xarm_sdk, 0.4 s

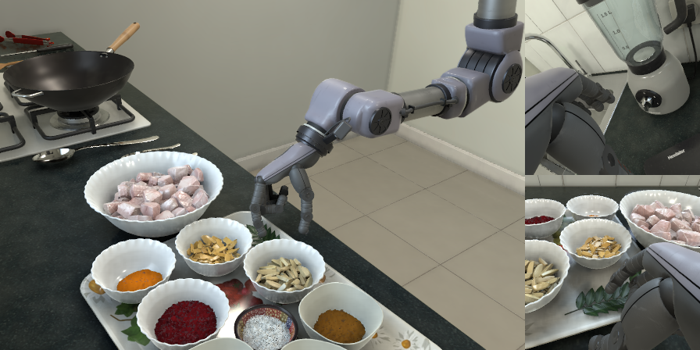R 440 -226 30, 23 43 -87, 85 -53 -5, 33, tips 15 13 125, 23 79 126, 5 43 75, -11 40 66, -27 38 60. L 575 426 253, 14 -1 -99, -74 -66 -10, 96, tips 15 12 123, 26 -105 124, 5 -106 125, -16 -106 122, -40 -102 103. Camera 851 292 508, -50 -70 -50, -82 57 2
right.set_servo_cartesian([440.3, -226.4, 30.0, -177.0, -29.1, 56.4])
right.set_gripper_position(296)
right.move_thumb(15.2, 13.0, 124.6)
right.move_index(23.4, 79.4, 125.7)
right.move_middle(5.0, 43.3, 74.6)
right.move_ring(-11.3, 39.7, 66.1)
right.move_little(-27.0, 37.6, 60.0)
left.set_servo_cartesian([575.4, 425.9, 253.2, -174.4, -5.7, -48.7])
left.set_gripper_position(850)
left.move_thumb(15.0, 11.9, 123.1)
left.move_index(25.9, -105.4, 124.4)
left.move_middle(5.0, -106.2, 125.3)
left.move_ring(-16.1, -106.3, 121.7)
left.move_little(-39.7, -102.0, 103.2)

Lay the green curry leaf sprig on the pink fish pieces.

right.set_servo_cartesian([445.4, -226.9, 21.7, -177.1, -29.1, 56.4])
right.move_thumb(15.3, 12.6, 124.6)
right.move_index(23.6, 79.5, 125.7)
right.move_middle(5.0, 43.3, 75.0)
right.move_ring(-11.4, 39.6, 66.1)
right.move_little(-27.1, 36.9, 59.5)
left.set_servo_cartesian([575.4, 426.0, 253.3, -174.4, -5.7, -48.7])
